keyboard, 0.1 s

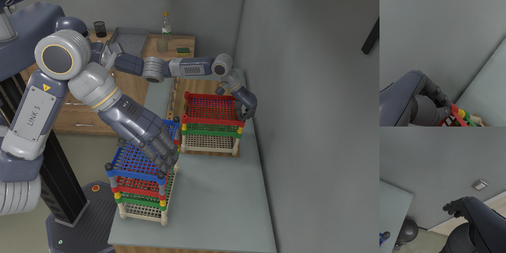R -74 420 347, 0 100 0, 95 0 -30, 96, tips 15 -12 123, 21 106 124, 4 106 125, -13 107 122, -28 104 102. L 241 704 757, 3 100 -1, -92 3 39, 0, tips 13 -39 124, 21 -47 124, 4 -48 124, -12 -47 121, -28 -49 109. Base. Camera 945, 3 71 71, 100 -4 0

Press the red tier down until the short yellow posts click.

L> d1 r6
